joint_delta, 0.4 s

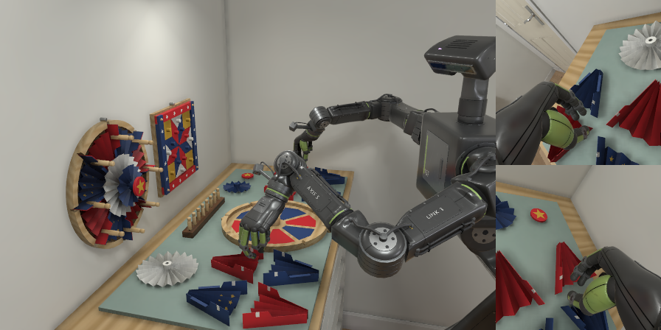R joints 104 84 -105 110 54 -89 91, 426 -510 968, 1 0 -100, 44 -90 0, 15, tips 15 31 124, 24 62 125, 6 61 125, -10 40 66, -22 39 60. L joints 67 26 -55 91 28 -112 80, 578 195 971, 0 0 -100, -73 -68 0, 16, tips 15 -32 124, 24 -62 125, 6 -62 125, -10 -40 66, -21 -39 60. Torso joints 403. Base. Camera 525 1135 1511, 7 -95 -32, -100 -6 -3

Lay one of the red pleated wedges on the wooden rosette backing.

R448493496314494563504501t500500500i500500500m500500500r500500500l500500500 L518381468306440536566500t500500500i500500500m500500500r500500500l500500500
